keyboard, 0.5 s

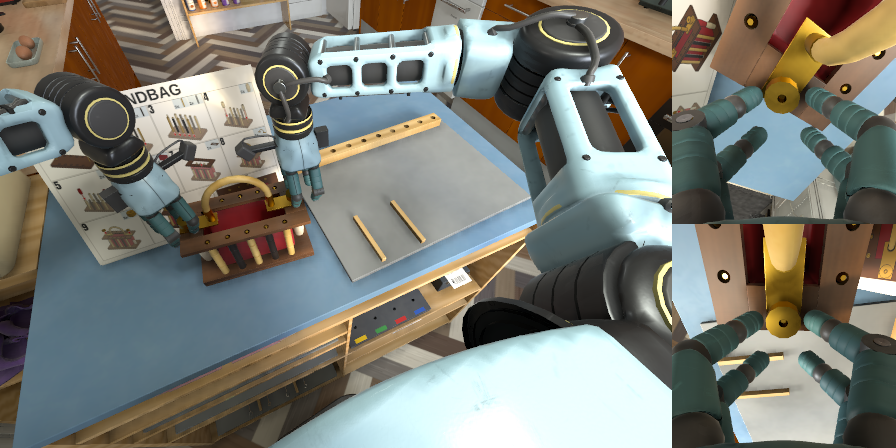R -63 412 379, 0 100 -1, -34 1 94, 30, tips 18 -23 131, 19 23 131, -19 20 130, -19 -20 130. L -272 413 294, 0 100 0, 79 0 -62, 31, tips 18 24 131, 19 -24 131, -19 -22 130, -19 22 130. Base. Head -31 54. Camera 559, 0 81 59, 100 0 0

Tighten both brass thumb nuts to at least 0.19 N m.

R> a10 w9 q41 middle 0 2 0 L> d8 f1 s2 q24 x1 middle 0 -1 1
